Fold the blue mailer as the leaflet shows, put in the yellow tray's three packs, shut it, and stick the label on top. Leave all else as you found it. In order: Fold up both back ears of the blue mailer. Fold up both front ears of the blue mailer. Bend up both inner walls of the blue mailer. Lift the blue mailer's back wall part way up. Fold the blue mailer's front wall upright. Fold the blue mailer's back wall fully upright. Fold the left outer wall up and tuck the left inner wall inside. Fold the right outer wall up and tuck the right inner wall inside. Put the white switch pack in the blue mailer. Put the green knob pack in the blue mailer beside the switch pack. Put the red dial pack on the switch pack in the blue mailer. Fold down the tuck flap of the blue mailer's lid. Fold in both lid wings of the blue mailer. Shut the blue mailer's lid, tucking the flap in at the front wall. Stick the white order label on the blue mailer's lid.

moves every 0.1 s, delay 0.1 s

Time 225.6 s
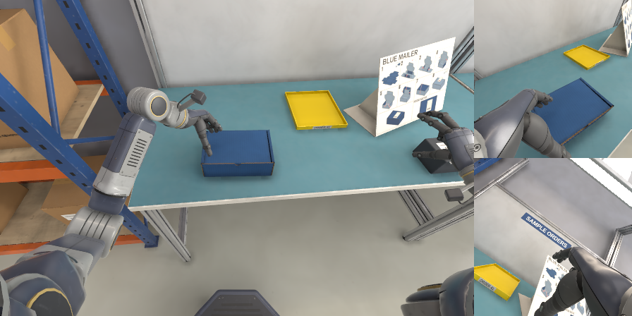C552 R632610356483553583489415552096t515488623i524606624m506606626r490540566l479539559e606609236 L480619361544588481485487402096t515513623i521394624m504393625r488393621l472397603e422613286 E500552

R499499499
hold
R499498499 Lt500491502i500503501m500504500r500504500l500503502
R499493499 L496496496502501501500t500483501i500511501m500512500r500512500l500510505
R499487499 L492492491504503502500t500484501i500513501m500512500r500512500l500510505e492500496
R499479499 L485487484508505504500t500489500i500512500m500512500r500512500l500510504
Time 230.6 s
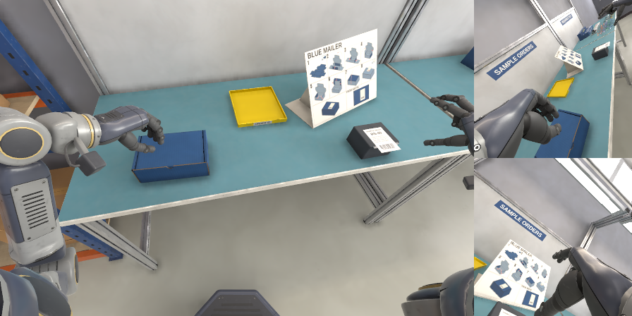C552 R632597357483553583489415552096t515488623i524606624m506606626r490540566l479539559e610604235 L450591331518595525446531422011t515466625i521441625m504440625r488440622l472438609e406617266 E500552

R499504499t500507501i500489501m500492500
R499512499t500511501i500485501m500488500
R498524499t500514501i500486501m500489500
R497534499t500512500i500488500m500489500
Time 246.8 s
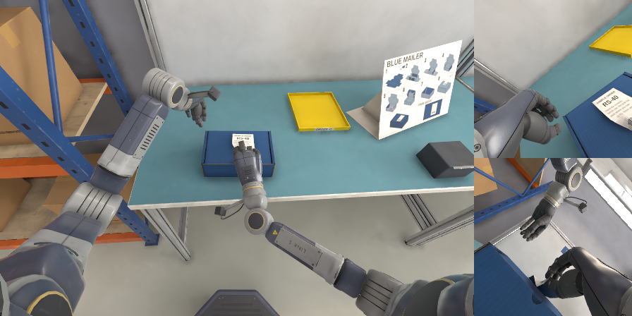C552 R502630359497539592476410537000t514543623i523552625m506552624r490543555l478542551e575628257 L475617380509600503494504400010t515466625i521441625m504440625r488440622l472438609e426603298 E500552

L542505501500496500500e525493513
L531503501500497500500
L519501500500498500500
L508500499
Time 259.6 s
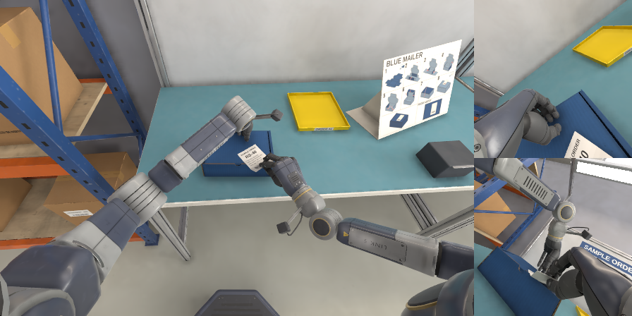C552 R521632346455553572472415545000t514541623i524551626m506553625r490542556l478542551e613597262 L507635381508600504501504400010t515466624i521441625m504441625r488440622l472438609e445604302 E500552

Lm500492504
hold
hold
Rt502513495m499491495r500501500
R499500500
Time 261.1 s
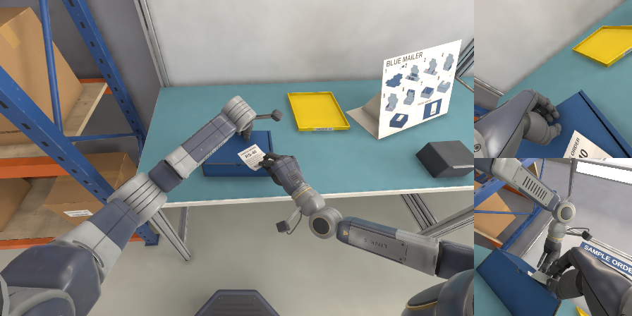C552 R520631347455553572472415545000t514541623i524551626m505552625r490543556l478542551e613597262 L507635381508600504501504400010t515466624i521441625m504441625r488440622l472438609e445604302 E500552

R498485502500501500500 L491490500m500492504
R496485502501502500500 L484481500
R494486503501504501500 L476475499m501504498
R491488504502506501500 L466475499m500507496
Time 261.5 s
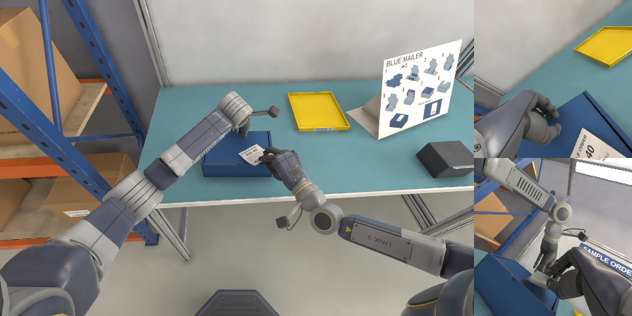C552 R519625347457553573473415545000t514541623i524551626m505552625r490543556l478542551e612598260 L502630380508600503501503400014t515466624i521441625m504433629r488440622l472438609e440603301 E500552

R488492507503509501500 L460477499m500507496
R486494509504511501500 L459480500m500504498
R486495510504512501500 L466485500e480498498
R487496510504512501500 L477490500
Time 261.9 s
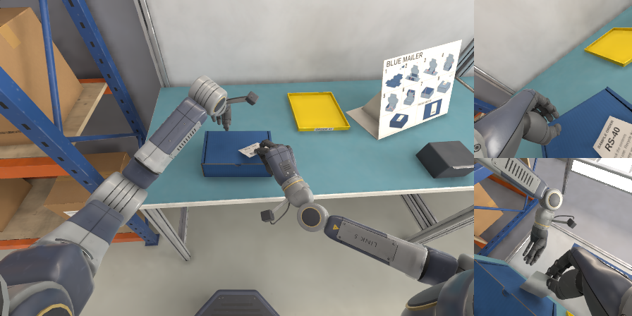C552 R515621352467548581481413545000t514541623i524551626m505552625r490543556l478542551e602611260 L486620381508600504501504400010t515466624i521441625m504440625r488440622l472438609e431603300 E500552

R487496509504511500500 L488494499
R487495509504511501500 L496497499
R488495509504512501500
R487495509504512501500
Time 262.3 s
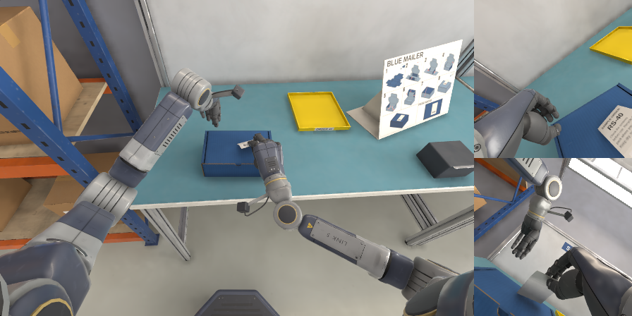C552 R510619357481543588490410542000t514541623i524551626m505552625r490543556l478542551e588621261 L481618381508600503501503400010t515466624i521441625m504441625r488440622l472438609e429602300 E500552

R487496509504511501500
R488496508503510501500
R491497506503508501500
R494498504502506500500t501512496
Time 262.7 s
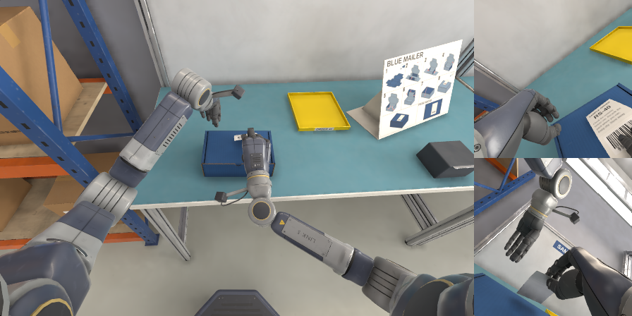C552 R505617361496539592498408539000t514541623i524551626m505552625r490543556l478542551e575626264 L481618381508600503501503400010t515466624i521441625m504441625r488440622l472438609e429602300 E500552

R497498502501503500500
hold
hold
hold
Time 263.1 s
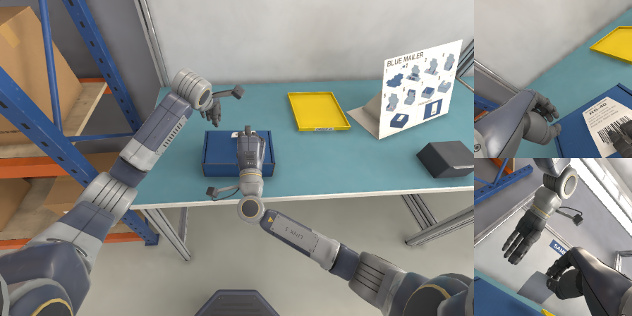C552 R504617363499538593500407538000t514541624i524550626m505552625r490543556l478542551e573626266 L481618381508600503501503400010t515466624i521441625m504441625r488440622l472438609e429602300 E500552

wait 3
R501499498
hold
hold
R500500499
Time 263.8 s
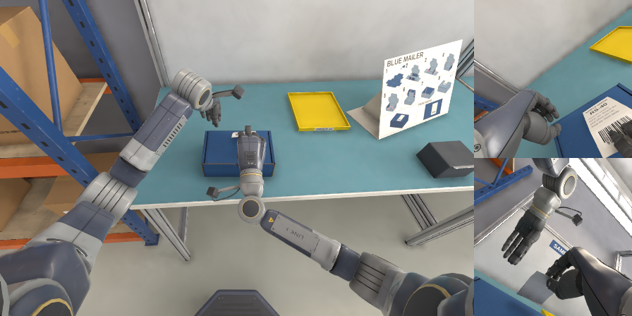C552 R504616362499538593499407538000t514541624i524550626m505552625r490543556l478542551e573626265 L481618381508600503501503400010t515466624i521441625m504441625r488440622l472438609e429602300 E500552

R501502500500501502500 L501499499
R501504502500501505500 L503500499
R501508502500500506500 L506500499
R501511501500500506500 L508500499
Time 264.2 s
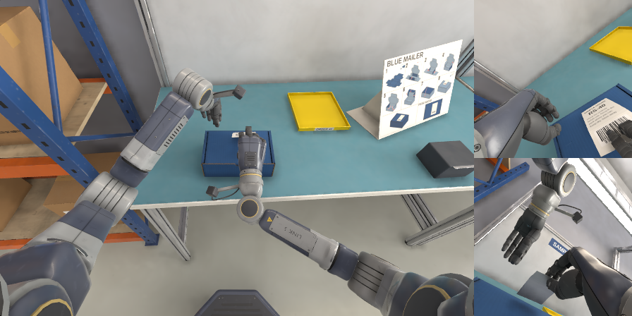C552 R504619363498538593505408538000t514541624i524550626m505552625r490543556l478542551e572626266 L483618381508600503501503400010t515466624i521441625m504441625r488440622l472438609e430602300 E500552

R501513498500500504500 L509500499
R501512495500500502500 L510501499
R501512493 L511501499
R500512492 L511500499
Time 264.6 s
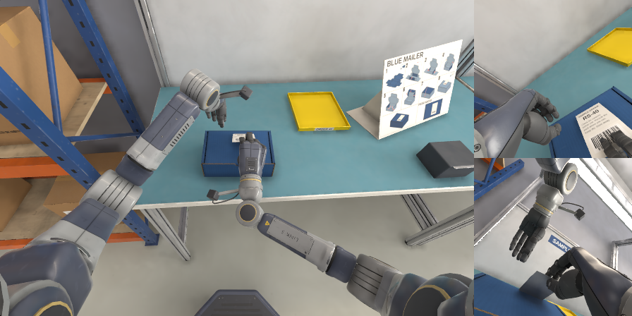C552 R505624362496538593509408538000t514541624i524550626m505552625r490543556l478542551e572627264 L487619381508600503501503400010t515466624i521441625m504441625r488440622l472438609e433601301 E500552

R500512492 L510500498
R500511493 L508500498
R500508494 L506500499
R500505496 L504500499501500499500
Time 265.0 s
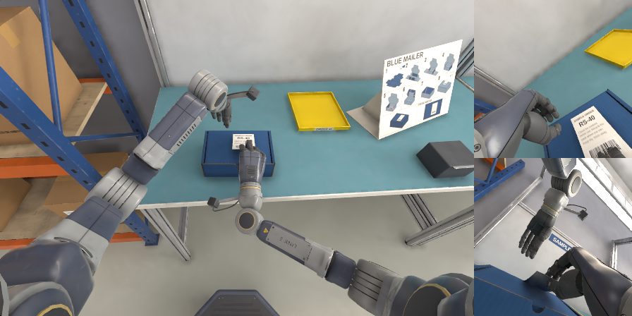C552 R504629360496538593509408538000t514541624i524550626m505552625r490543556l478542551e572628262 L491619381508600503501503400010t515466624i521441625m504441625r488440622l472438609e435601302 E500552

L502500499
L500500499500500500500
hold
hold
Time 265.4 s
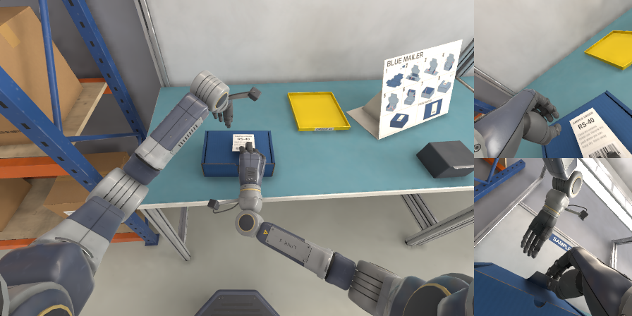C552 R504630359496538593509408538000t514541624i524550626m505552625r490543556l478542551e572628262 L491619381509600504501504400010t515466624i521441625m504441625r488440622l472438609e435601302 E500552

L506501498
L513503497
L522508495499500500500
L529512494
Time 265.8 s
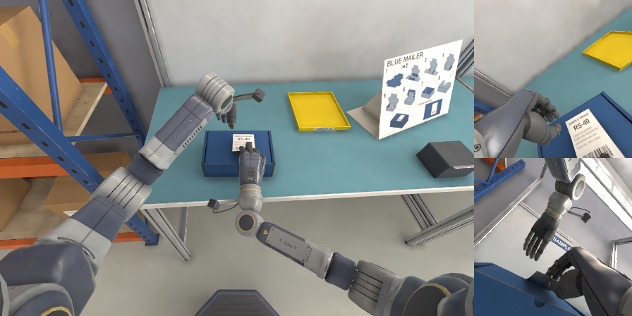C552 R504630359496538592509408538000t514541624i524550626m505552625r490543556l478542551e572628262 L497621380509600503501503400010t515466624i521441625m504441625r488440622l472438609e439601303 E500552

L528517495
L522520496e511501500
L512521497
L504519498
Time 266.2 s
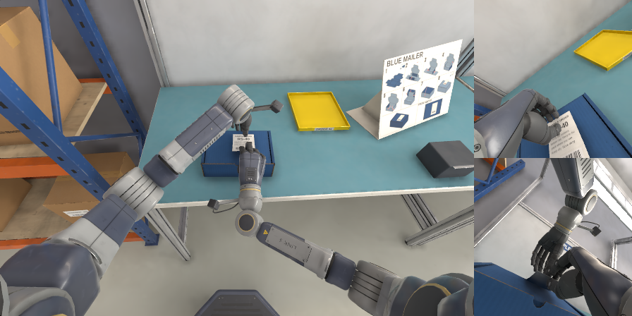C552 R504630359496538592509408538000t514541624i524550626m505552625r490543556l478542551e571628262 L506630379509600503501503400010t515466624i521441625m504441625r488440622l472438609e443602302 E500552

L501515498
L500511499
L500507499
L500504498
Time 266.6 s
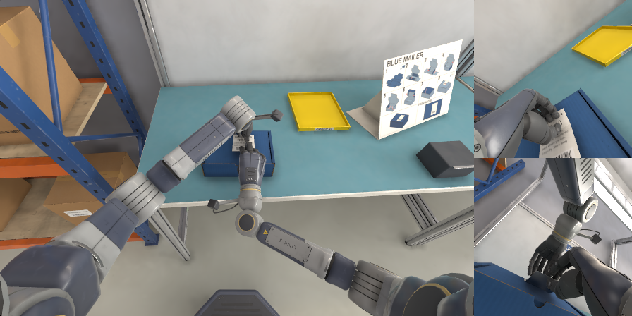C552 R504630359496538592509408538000t514541624i524550626m505552625r490543556l478542551e572628262 L507635379509600503501503400009t515465624i521441625m504441625r488440622l472438609e444604301 E500552

L499504498499500500500m500499501
Lt500501501
hold
hold
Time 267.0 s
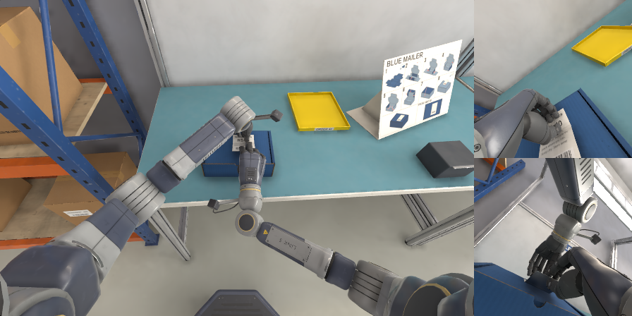C552 R504630359496538593509408538000t514540624i524550625m505552625r490543556l478542551e571628262 L507635379509600503500503400009t515465624i521441625m504442624r488440622l472438609e444604301 E500552

Rt501510497i498493497m500493496 Lm500498502
Rt500503499i499498499m500498499
Rt500499500i500501500m500501500 Lt500502500
Rt500498500i500502500m500502500
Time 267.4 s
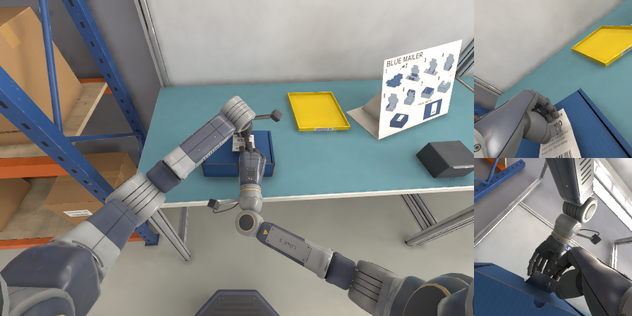C552 R504630359496538593509408538000t514540624i524551626m505553625r490543556l478542551e572628262 L507635379509600503500503400009t515465625i521441625m504442625r488440622l472438609e444604301 E500552

Rt500497500i500503500m500503500 Lm500497502
Rt500496500i500505500m500504500 L500504498
Rt501486500i500517501m500512500r500498503l500499504 Lm500496502
R500500499t501483500i500515500m500513500r500499503l500499503
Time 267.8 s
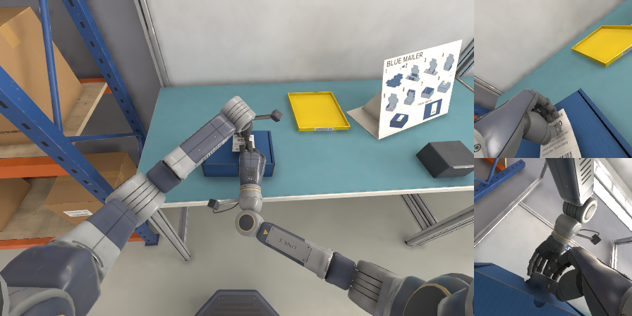C552 R504630359496538593509408538009t513534624i524558626m505558625r490543557l478541551e572628262 L507635379509600503501503400009t515466624i521441625m504442625r488440622l472438609e444604301 E500552

Rt502483500r500498506l501498505
Rt502489499m501504500l500500503 Lm499495503
Rt503494500r500500502l500500503
Rr500500502l500500503
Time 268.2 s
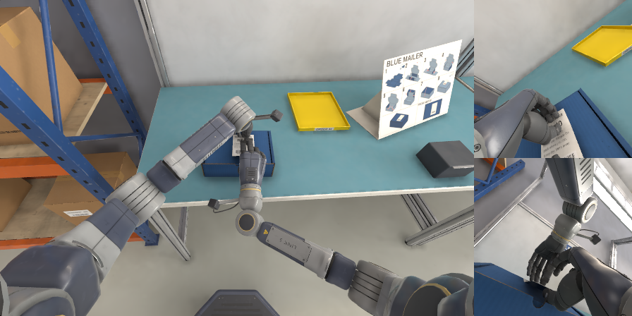C552 R505630360496538593509408538032t515521623i524568625m506568625r490541562l478540556e572628262 L507635379509600503501503400010t515466624i521441625m504442625r488440622l472438609e444604301 E500552

Rr500500502l500500502 Lm500494503
Rt502496501
Rr500500502l501500501
Rt502497501
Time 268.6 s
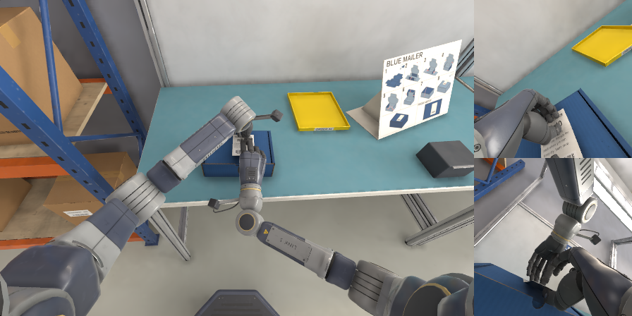C552 R505630360496538593509408538032t515521624i524569625m506568625r490541565l478540559e572628262 L507635379509600503501503400010t515466624i521441625m504442625r488440622l472438609e444604301 E500552

hold
Rr500499501l500499501 Lm500493503
Rt502498500 Lm500493504
hold
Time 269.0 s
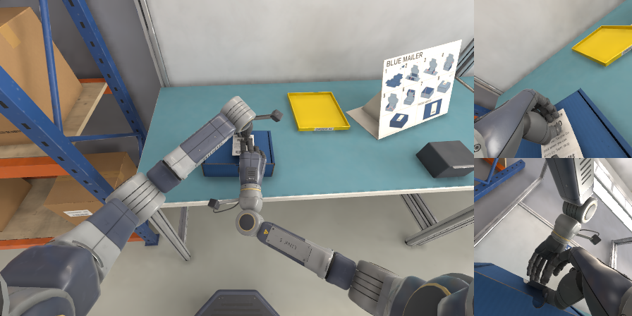C552 R505630360496538593509408538032t515522624i524569625m506568625r490540566l479539560e572628262 L507635379509600503501503400010t515466624i521441625m504442625r488440622l472438609e444604302 E500552

Rt502499500 Lm500493504
R499501497
R499501494 Lt500499500m500492504
R499500490
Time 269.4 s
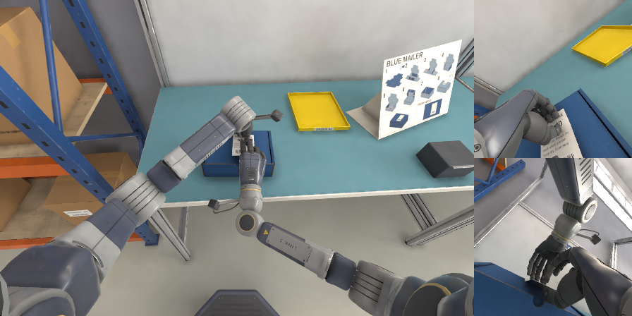C552 R505630359496538593509408538030t516524624i524569625m506568625r490540566l479539560e572628261 L507635379509600503501503400010t515466624i521441625m504442625r488440622l472438609e444604301 E500552

R498500485t501497501
R498500481t500497501 Lm500490504
R500499481t499498500 L499504498m499489504
R500499482
